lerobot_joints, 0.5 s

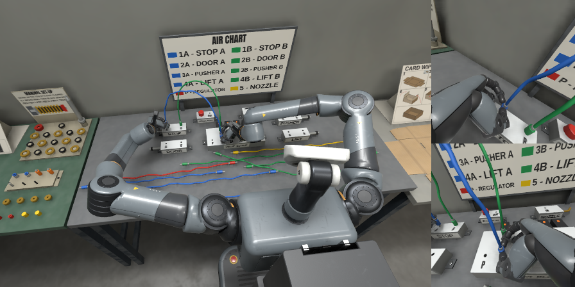R joints 109 43 -95 105 -118 46 -45, 523 139 53, 8 66 -75, 96 -24 -11, 2, tips 17 33 108, 25 57 109, 6 46 63, -14 43 56. L joints 101 102 -124 94 -45 13 -137, 636 396 63, 45 -64 -62, -73 -67 17, 0, tips 17 -35 108, 25 -59 108, 6 -45 63, -14 -43 57. Torso joints 517. Base. Camera -172 214 854, 64 -4 -77, -10 -99 -3
{"right_j1.pos": 109.2, "right_j2.pos": 42.8, "right_j3.pos": -95.1, "right_j4.pos": 104.7, "right_j5.pos": -117.5, "right_j6.pos": 46.4, "right_j7.pos": -45.1, "right_grip.pos": 2, "right_thumb_x.pos": 17.5, "right_thumb_y.pos": 33.1, "right_thumb_z.pos": 108.1, "right_index_x.pos": 24.8, "right_index_y.pos": 56.6, "right_index_z.pos": 109.0, "right_middle_x.pos": 5.6, "right_middle_y.pos": 45.6, "right_middle_z.pos": 63.1, "right_ring_x.pos": -13.6, "right_ring_y.pos": 43.3, "right_ring_z.pos": 56.3, "left_j1.pos": 100.6, "left_j2.pos": 102.2, "left_j3.pos": -124.4, "left_j4.pos": 94.2, "left_j5.pos": -45.4, "left_j6.pos": 12.6, "left_j7.pos": -137.4, "left_grip.pos": 0, "left_thumb_x.pos": 17.3, "left_thumb_y.pos": -35.4, "left_thumb_z.pos": 107.8, "left_index_x.pos": 25.1, "left_index_y.pos": -59.1, "left_index_z.pos": 107.7, "left_middle_x.pos": 5.6, "left_middle_y.pos": -44.9, "left_middle_z.pos": 63.0, "left_ring_x.pos": -13.6, "left_ring_y.pos": -43.1, "left_ring_z.pos": 56.7, "t1.pos": 516.6, "forward.pos": 0.0, "left.pos": 0.0, "turn_left.pos": 0.0}

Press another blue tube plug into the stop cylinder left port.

{"right_j1.pos": 109.0, "right_j2.pos": 42.5, "right_j3.pos": -95.3, "right_j4.pos": 104.5, "right_j5.pos": -117.6, "right_j6.pos": 46.3, "right_j7.pos": -45.1, "right_grip.pos": 0, "right_thumb_x.pos": 21.4, "right_thumb_y.pos": 57.1, "right_thumb_z.pos": 94.1, "right_index_x.pos": 22.8, "right_index_y.pos": 34.7, "right_index_z.pos": 92.0, "right_middle_x.pos": 5.6, "right_middle_y.pos": 45.2, "right_middle_z.pos": 62.4, "right_ring_x.pos": -13.6, "right_ring_y.pos": 43.2, "right_ring_z.pos": 56.4, "left_j1.pos": 99.7, "left_j2.pos": 102.0, "left_j3.pos": -124.1, "left_j4.pos": 94.0, "left_j5.pos": -44.2, "left_j6.pos": 12.4, "left_j7.pos": -138.5, "left_grip.pos": 0, "left_thumb_x.pos": 22.0, "left_thumb_y.pos": -57.5, "left_thumb_z.pos": 92.7, "left_index_x.pos": 24.1, "left_index_y.pos": -40.2, "left_index_z.pos": 94.1, "left_middle_x.pos": 5.6, "left_middle_y.pos": -44.9, "left_middle_z.pos": 63.4, "left_ring_x.pos": -13.4, "left_ring_y.pos": -42.7, "left_ring_z.pos": 56.7, "t1.pos": 516.1, "forward.pos": 0.0, "left.pos": 0.0, "turn_left.pos": 0.0}
